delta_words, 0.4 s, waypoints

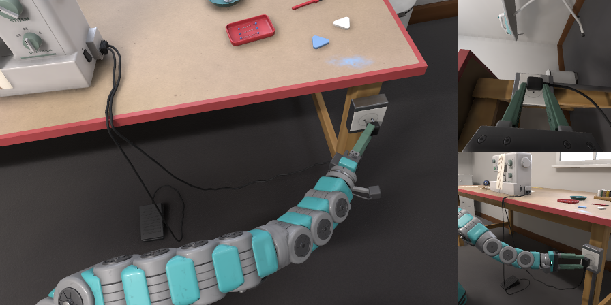R 257 819 582, 57 1 82, -1 100 0, 35. Camera 1379, -10 82 56, 99 12 0

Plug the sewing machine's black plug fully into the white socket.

R left 1 away 5 tipaway 0 close 35
